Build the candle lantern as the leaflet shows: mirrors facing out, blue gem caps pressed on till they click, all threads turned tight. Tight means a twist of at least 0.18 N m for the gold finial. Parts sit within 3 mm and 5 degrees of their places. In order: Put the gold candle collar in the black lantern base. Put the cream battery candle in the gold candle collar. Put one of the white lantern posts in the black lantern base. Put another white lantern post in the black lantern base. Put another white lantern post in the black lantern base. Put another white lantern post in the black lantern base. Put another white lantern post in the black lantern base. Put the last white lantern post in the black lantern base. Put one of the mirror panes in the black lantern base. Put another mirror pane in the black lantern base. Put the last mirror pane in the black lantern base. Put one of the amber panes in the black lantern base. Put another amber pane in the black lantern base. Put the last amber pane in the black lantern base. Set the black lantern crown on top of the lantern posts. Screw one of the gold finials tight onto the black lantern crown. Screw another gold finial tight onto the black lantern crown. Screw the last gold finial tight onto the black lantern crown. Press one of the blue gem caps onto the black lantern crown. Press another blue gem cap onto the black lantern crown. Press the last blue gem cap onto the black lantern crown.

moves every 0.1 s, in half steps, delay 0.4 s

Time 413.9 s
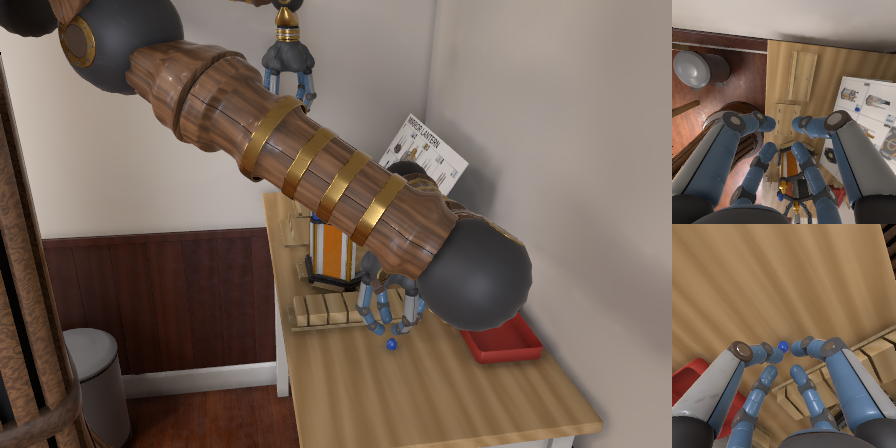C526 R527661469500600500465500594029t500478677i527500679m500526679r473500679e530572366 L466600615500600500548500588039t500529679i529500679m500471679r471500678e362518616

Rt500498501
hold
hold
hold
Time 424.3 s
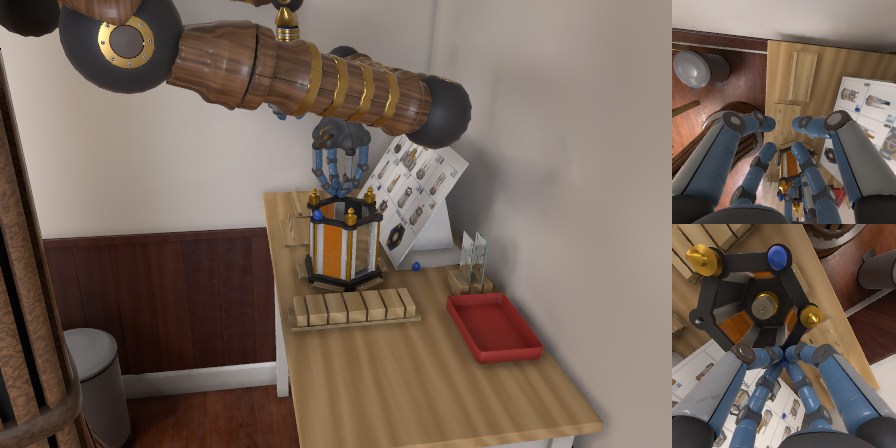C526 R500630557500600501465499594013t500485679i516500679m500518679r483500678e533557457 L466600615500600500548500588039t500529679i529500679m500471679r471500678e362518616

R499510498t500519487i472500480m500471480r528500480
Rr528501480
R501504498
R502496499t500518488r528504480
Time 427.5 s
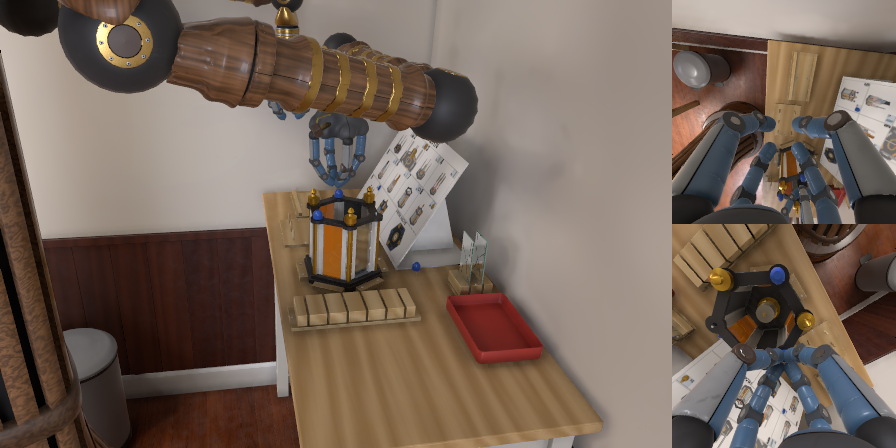C526 R499621554500600500465499594007t500487677i513500677m500514677r487500678e534553456 L466600615500600500548500588039t500529679i529500679m500471679r471500678e362518616

hold
hold
hold
hold
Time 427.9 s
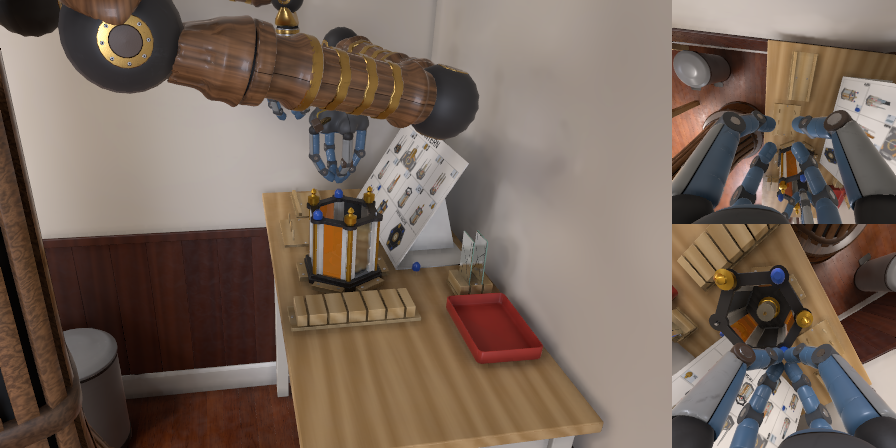C526 R499619554500600500465500594008t500486677i514500677m500514677r487500678e535552456 L466600615500600500548500588039t500529679i529500679m500471679r471500678e362518616

hold
hold
hold
hold
hold
hold
R501498496
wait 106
R500504500499500498500t500500501m500500501
R501508504t500497501i504500501m500504501r497500500
R502510506t500491502i509500502m500509502r490500501
R502512506t500488501i512500502m500512501r486500501
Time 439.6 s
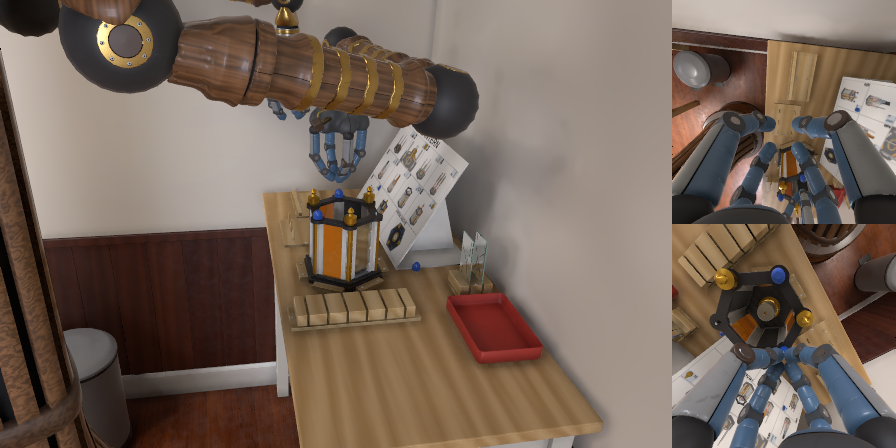C526 R499619554500600500465500594008t500486677i514500677m500514677r487500678e535552456 L466600615500600500548500588039t500529679i529500679m500471679r471500678e362518616

R504512505i510500501m500510501
R503510503t500495500
R503508503
R502506501
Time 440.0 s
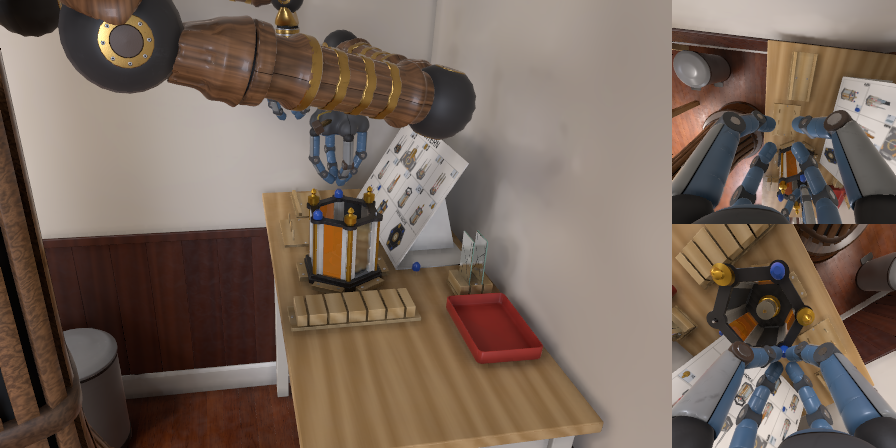C526 R499622556500600500465500594023t500478679i521500678m500521678r480500678e534553458 L466600616500600500548500588039t500529679i529500679m500471679r471500678e362518616

R500504500
hold
hold
hold
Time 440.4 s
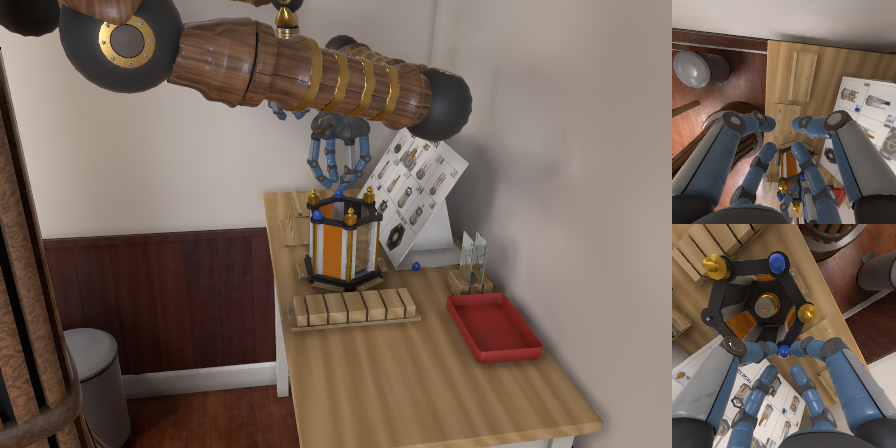C526 R500624557500600500465501594033t500473679i526500679m500526679r473500679e533554458 L466600615500600500548500588039t500529679i529500679m500471679r471500678e362518616

R499506498
R499514498
R499518498
R499518498e497504503
R499514496
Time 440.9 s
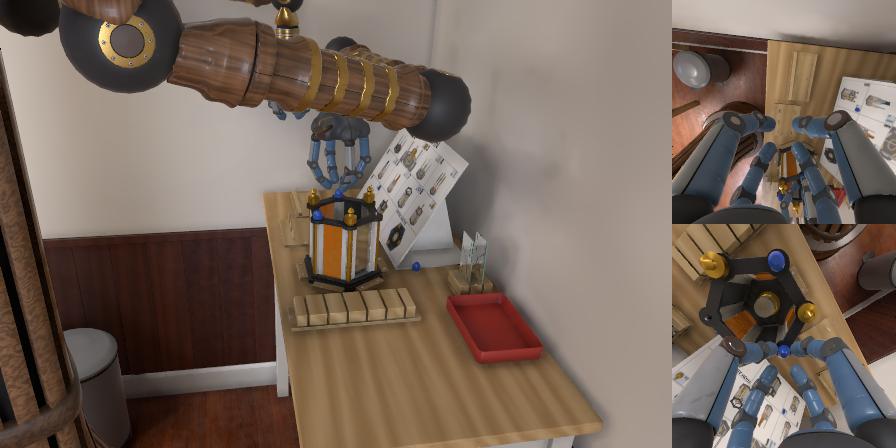C526 R500625558500600500465500594033t500473679i527500679m500527679r473500679e533554458 L466600615500600500548500588039t500529679i529500679m500471679r471500678e362518616

R501508496
hold
R499500498
hold
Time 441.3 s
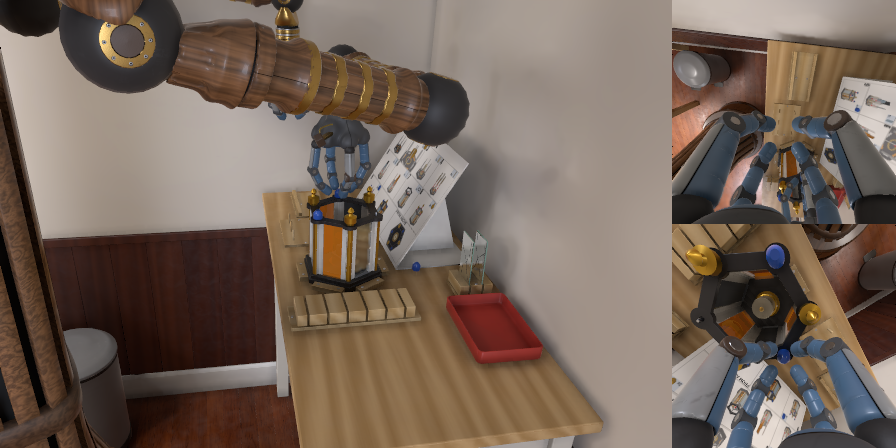C526 R500629558500600500465500594033t500473679i527500679m500527679r473500679e532556459 L466600615500600500548500588039t500529679i529500679m500471679r471500678e362518616

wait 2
Rt500505500i495500500m500495500r505500500
hold
Rt500506500m500495500r505500500
Rt500506500i495500500m500494500r505500500
Rt500505500i495500500m500494500r505500500
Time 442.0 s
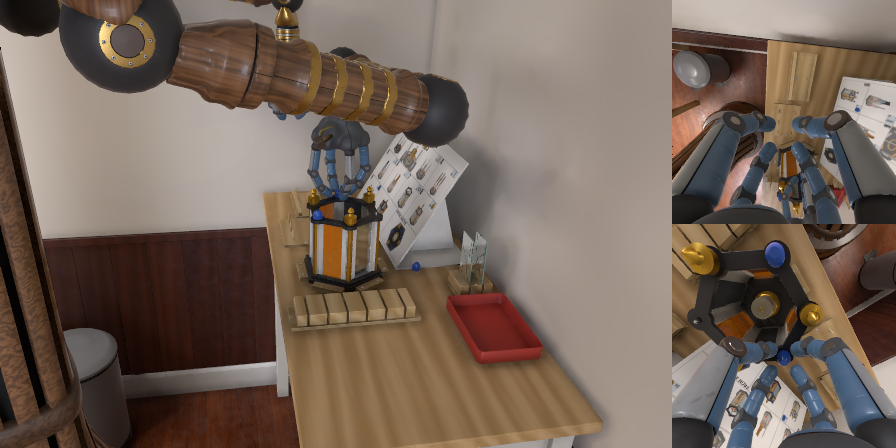C526 R500630558500600500465500594032t500474679i526500679m500526679r474500679e532556458 L466600615500600500548500588039t500529679i529500679m500471679r471500678e362518616

Rt500506500i495500500m500494500r505500500
Rt500500499i494500500m500494500r506500500
Ri500500499m500499499r506500500
Rt500506497i495500497m500494496r505500497
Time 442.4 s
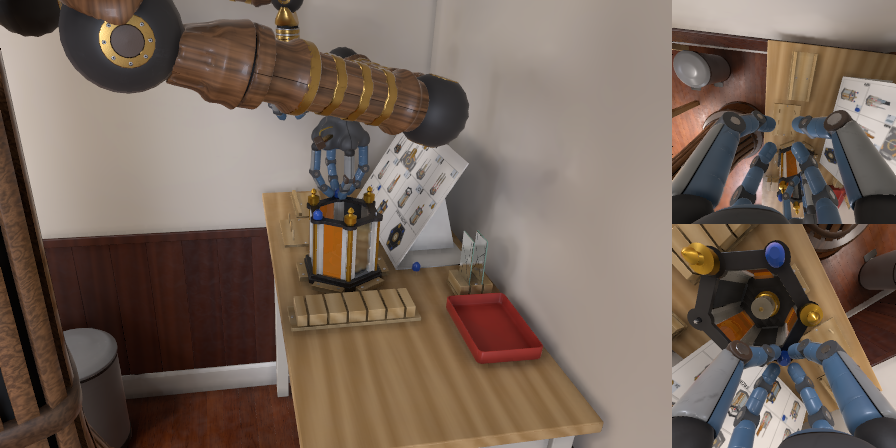C526 R500630558500600500465500594019t500481680i520500679m500519679r480500679e532556458 L466600615500600500548500588039t500529679i529500679m500471679r471500678e362518616

Rt500511496i489500494m500489494r509500494
R499500496t500511496i487500494m500488494r510500493
Rt500510495i487500493m500487493
Rt500511494i486499492m500486492r512500493
